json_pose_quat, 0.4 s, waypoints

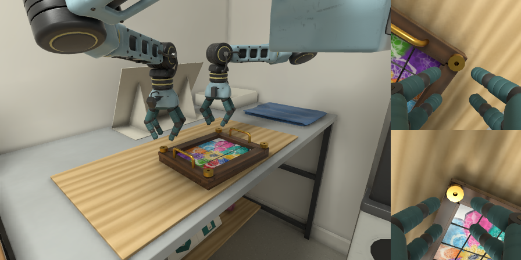R 400 -117 90, 0 0 -100, -94 -34 0, 34, tips 19 -25 131, 19 25 131, -19 25 131, -19 -25 131. L 433 88 91, 0 0 -100, 88 48 0, 33, tips 18 25 131, 19 -25 131, -19 -25 131, -19 25 131. Base. Camera -76 490 332, 65 -68 -34, -72 -69 -1
{"right": {"position": [0.400, -0.117, 0.090], "rotation": [0.001, -0.817, 0.576, 0.000], "gripper": 0.034, "thumb": [0.019, -0.025, 0.131], "index": [0.019, 0.025, 0.131], "middle": [-0.019, 0.025, 0.131], "ring": [-0.019, -0.025, 0.131]}, "left": {"position": [0.433, 0.088, 0.091], "rotation": [0.001, 0.511, 0.860, -0.001], "gripper": 0.033, "thumb": [0.018, 0.025, 0.131], "index": [0.019, -0.025, 0.131], "middle": [-0.019, -0.025, 0.131], "ring": [-0.019, 0.025, 0.131]}, "base": [0.000, 0.000, 0.000]}

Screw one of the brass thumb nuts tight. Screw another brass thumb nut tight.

{"right": {"position": [0.399, -0.116, 0.065], "rotation": [0.001, -0.817, 0.577, 0.000], "gripper": 0.031, "thumb": [0.019, -0.024, 0.131], "index": [0.019, 0.024, 0.131], "middle": [-0.019, 0.024, 0.131], "ring": [-0.019, -0.024, 0.132]}, "left": {"position": [0.434, 0.089, 0.066], "rotation": [0.001, 0.507, 0.862, 0.003], "gripper": 0.032, "thumb": [0.018, 0.024, 0.131], "index": [0.019, -0.024, 0.131], "middle": [-0.019, -0.024, 0.131], "ring": [-0.019, 0.024, 0.131]}}
